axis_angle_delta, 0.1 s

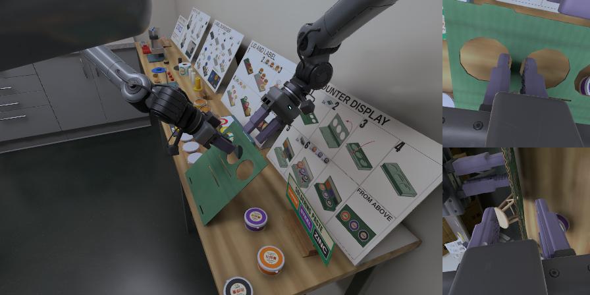R 403 -97 179, -59 42 -69, 56 -41 -72, 45. L 369 -32 133, 56 -41 -72, -59 -81 0, 18. Base. Camera -124 -360 558, 66 47 -59, 57 -82 -1

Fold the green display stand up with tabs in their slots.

right position: -1.2 0.8 -1.4; rotation: 0.67 0.10 -0.74 0.6
left position: 0.0 0.0 0.0; gripper: 1.4
base: 0.0 0.0 0.0
